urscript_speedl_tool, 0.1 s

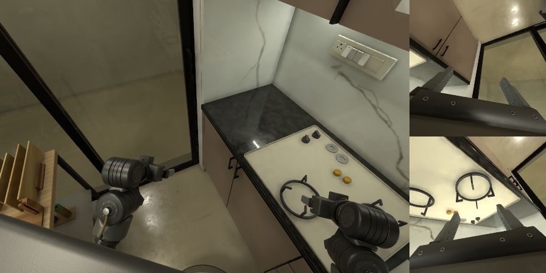R 365 585 226, 14 83 54, -97 0 25, 83. L -172 581 348, 14 83 54, -97 1 24, 107. Base. Camera 770, 0 76 65, 100 0 0

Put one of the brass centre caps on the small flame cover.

speedl(in_tool([-0.122, -0.132, 0.162, 0.04, 0.20, 0.10]), a=5) # right
rq_move(138) # right
speedl(in_tool([0.000, 0.000, 0.000, 0.00, 0.00, 0.00]), a=5) # left
rq_move(8) # left
set_base([0.000, 0.000, 0.00])
